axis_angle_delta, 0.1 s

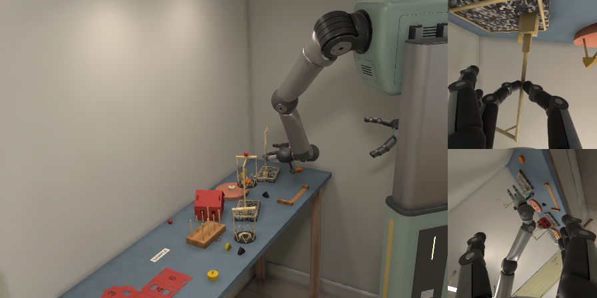R 312 -66 269, 56 75 -34, -61 10 -79, 126, tips 0 -75 145, 23 74 147, 0 74 147, -23 74 147. L 607 283 128, 78 57 -26, -60 80 -3, 0, tips 0 9 144, 23 -79 145, 0 -8 146, -23 -79 145. Base. Camera -1167 870 871, 91 -20 -35, -23 -97 -5

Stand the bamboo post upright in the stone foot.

right position: 0.1 0.0 0.0; rotation: -0.82 0.57 -0.05 0.1; ring: 0.0 0.0 0.0
left position: -0.2 -0.1 -1.0; rotation: -0.14 0.83 -0.54 0.5; thumb: 0.0 -2.7 -1.6; index: 0.0 0.0 0.0; middle: 0.0 4.1 -3.0; ring: 0.0 0.0 0.0
base: 0.0 0.0 0.0
